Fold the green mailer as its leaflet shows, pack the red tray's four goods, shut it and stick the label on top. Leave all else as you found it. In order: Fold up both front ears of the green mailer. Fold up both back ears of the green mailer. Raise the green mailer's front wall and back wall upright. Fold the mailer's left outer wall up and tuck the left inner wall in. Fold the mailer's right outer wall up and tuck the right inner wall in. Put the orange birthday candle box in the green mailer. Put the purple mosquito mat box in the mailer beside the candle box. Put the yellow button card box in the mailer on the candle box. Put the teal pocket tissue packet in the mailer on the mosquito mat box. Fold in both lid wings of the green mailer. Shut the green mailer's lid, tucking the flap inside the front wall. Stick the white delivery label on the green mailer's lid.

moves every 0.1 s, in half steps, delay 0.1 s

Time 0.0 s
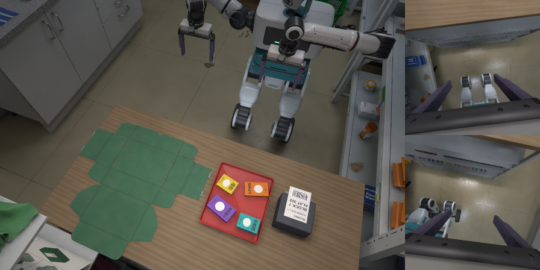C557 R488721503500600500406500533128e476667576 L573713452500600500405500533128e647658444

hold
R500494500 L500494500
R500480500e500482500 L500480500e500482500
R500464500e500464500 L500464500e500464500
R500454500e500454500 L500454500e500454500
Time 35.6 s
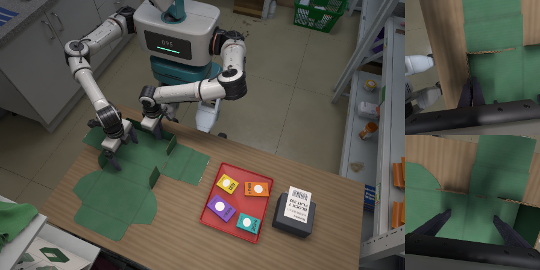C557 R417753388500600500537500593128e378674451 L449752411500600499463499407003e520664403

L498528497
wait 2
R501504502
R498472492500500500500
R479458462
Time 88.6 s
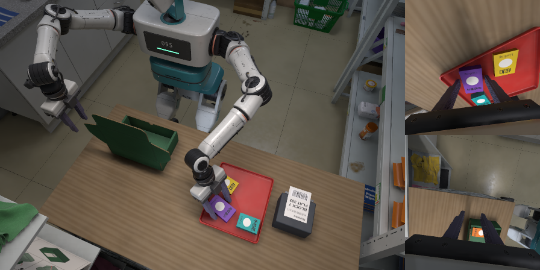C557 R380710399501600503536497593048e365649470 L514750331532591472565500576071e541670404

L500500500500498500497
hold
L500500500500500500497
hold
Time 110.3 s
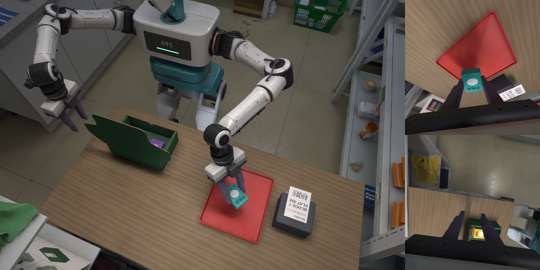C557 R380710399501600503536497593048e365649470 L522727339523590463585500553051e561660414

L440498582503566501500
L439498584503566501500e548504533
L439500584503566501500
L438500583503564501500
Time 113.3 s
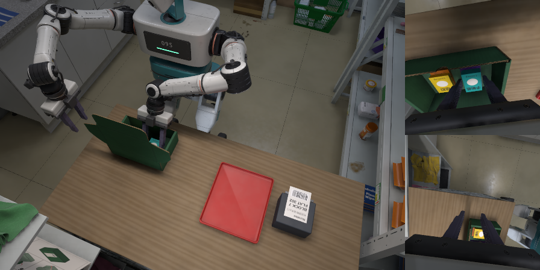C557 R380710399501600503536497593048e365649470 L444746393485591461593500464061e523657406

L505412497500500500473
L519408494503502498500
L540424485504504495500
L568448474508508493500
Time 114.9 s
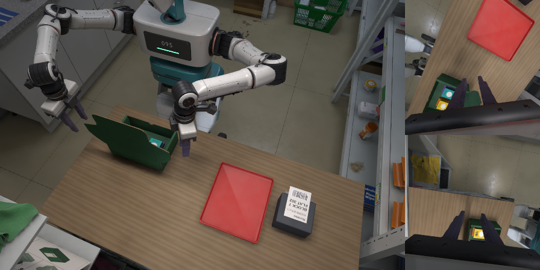C557 R380710399501600503536497593048e365649470 L480712371494599491518492402034e550655411

L462492457515580489500e398506477
L473496472509548492500
L490498490
L501498497498502501500
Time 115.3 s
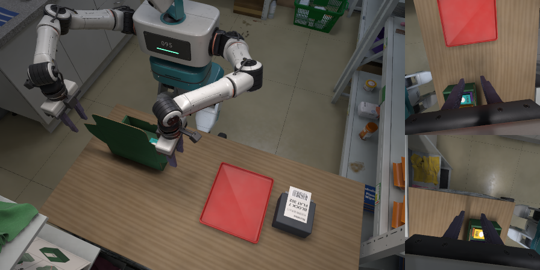C557 R380711398501600503536497593048e365649470 L473710362501600503464503407048e531656406

L502500499
hold
R505500497500500500496 L495500503500500500496
R533500486e520494487 L470500512
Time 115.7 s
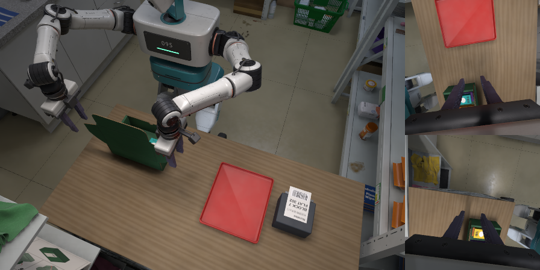C557 R380710398501600503536497593048e365649470 L474710362501600503464503407048e531656406

R560500476500498500496e537492472 L445500521500500500496
R560500476 L445500524
R543502483497500499496 L460500518498498501496
R523500492 L478500510
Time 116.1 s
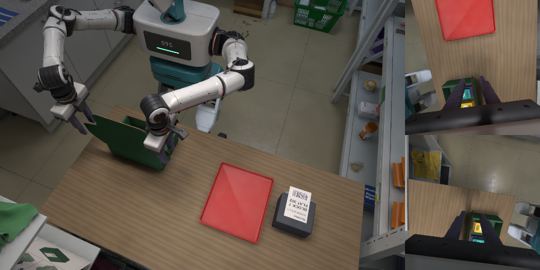C557 R390710395501600503535497594044e372648465 L465710366501600503464503407044e525655406

R508498498498500501496 L493500504498500501496
R502500499500500500500
L502500499500500500496
R498500501500500500496
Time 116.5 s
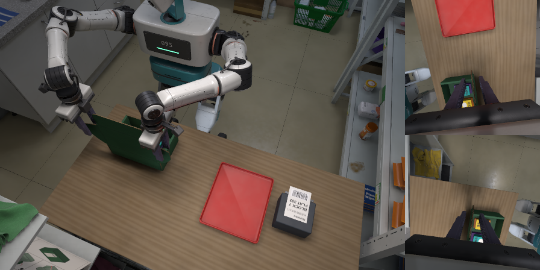C557 R393710394501600502536498593040e373648464 L462710367500600501464502407040e524655406

L500500500500500500496
R500500500500500500496
L500500500500500500496
R500500500500500500496
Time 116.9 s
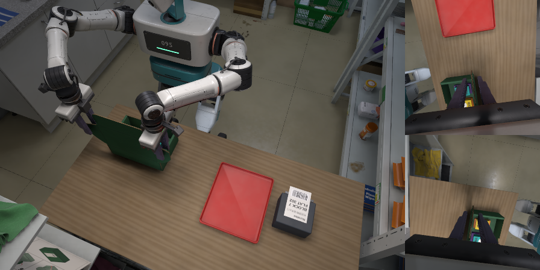C557 R393711394501600502536498593032e373648464 L462710367500600502464502407028e524655406

L500500500500500500496
R500500500500500500496
L500500500500500500496
R500500500500500500496
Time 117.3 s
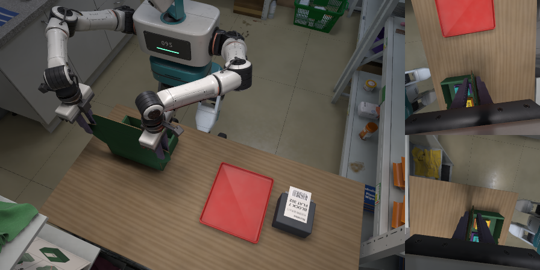C557 R393710394501600502536498593024e373648464 L462710367500600502464502407020e524655406

L500500500500500500496
R500500500500500500496
L500500500500500500496
R500500500500500500496
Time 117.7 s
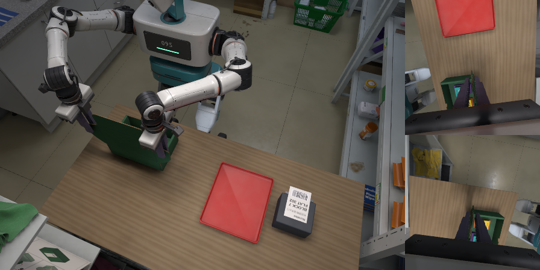C557 R393710394501600502536498593016e373648464 L462710367500600502464502407016e524655406

L500500500500500500497
R500500500500500500497
L500500500500500500497
R500500500500500500497
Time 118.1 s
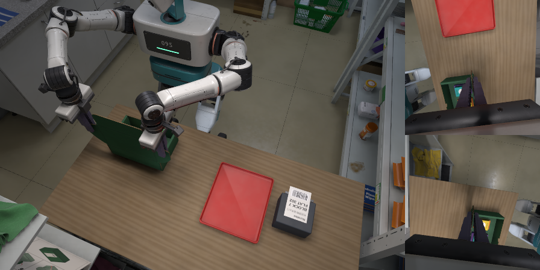C557 R393710394501600502536498593009e373648464 L462710367500600502465502407003e524655406

L500500500500500500497
R500500500500500500497
hold
L500500500500500500505
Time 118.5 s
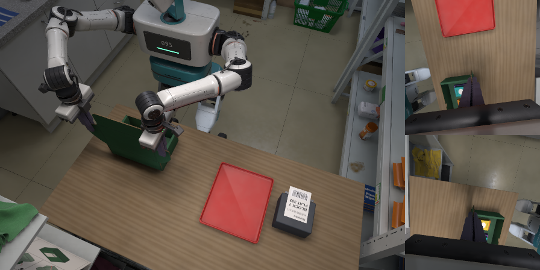C557 R393710394501600502536498593002e373648465 L462710367500600501465502406002e524655406

R501500502500502500505 L501500502500498500500
R504500507498514501500 L502500508498486501500
R508500514497530502500 L505500513496470500500
R511500519494546501500 L505500520495454503500
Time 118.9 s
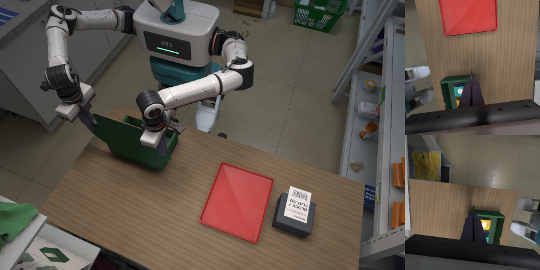C557 R394710395500600500546500589002e371647467 L462710369500600500475500403002e527654407

R513500520496556500500 L504500523495444503500
R516502521496564500500e499474523 L501502527495436503500
R521502521495568498500 L499502528496432505500
R522502520493572499500 L496502530496428505500
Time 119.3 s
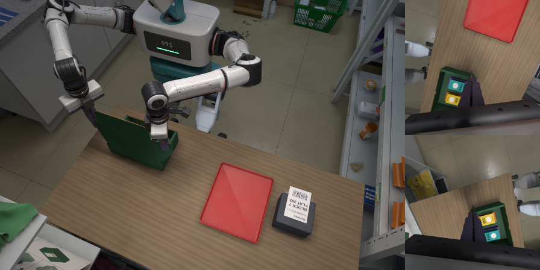C557 R397711400498600495581504559002e370641472 L463711375498600495521496402002e532652408

R526504518490574499500 L492504530495426507500
R528506517487574498500 L490506531492426511500e517476514
R530506513485574497500 L490506531491428512500
R529508511484572495500 L486508528490428515500
